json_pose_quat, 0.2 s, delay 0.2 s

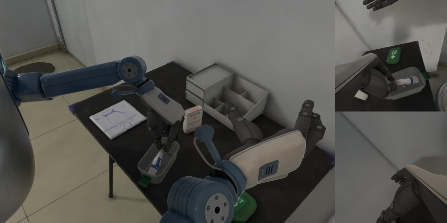R 603 -230 1083, 78 62 -9, 62 -77 12, 136, tips 21 -15 175, 30 148 177, 6 149 178, -18 150 173, -40 147 146. L 526 35 791, -18 -15 -97, -49 87 -5, 0, tips 21 -52 176, 23 -75 179, 9 -64 89, -14 -60 80, -31 -59 72. Camera 153 -425 1454, 49 58 -65, 76 -64 0
{"right": {"position": [0.603, -0.230, 1.083], "rotation": [0.181, -0.681, -0.285, -0.650], "gripper": 0.136, "thumb": [0.021, -0.015, 0.175], "index": [0.030, 0.148, 0.177], "middle": [0.006, 0.149, 0.178], "ring": [-0.018, 0.150, 0.173], "little": [-0.040, 0.147, 0.146]}, "left": {"position": [0.526, 0.035, 0.791], "rotation": [0.108, 0.248, -0.961, 0.052], "gripper": 0.000, "thumb": [0.021, -0.052, 0.176], "index": [0.023, -0.075, 0.179], "middle": [0.009, -0.064, 0.089], "ring": [-0.014, -0.060, 0.080], "little": [-0.031, -0.059, 0.072]}}

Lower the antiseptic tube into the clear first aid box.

{"right": {"position": [0.603, -0.230, 1.084]}, "left": {"position": [0.523, 0.035, 0.775], "rotation": [0.106, 0.248, -0.961, 0.053], "thumb": [0.021, -0.051, 0.176], "index": [0.023, -0.076, 0.179], "little": [-0.030, -0.059, 0.073]}}
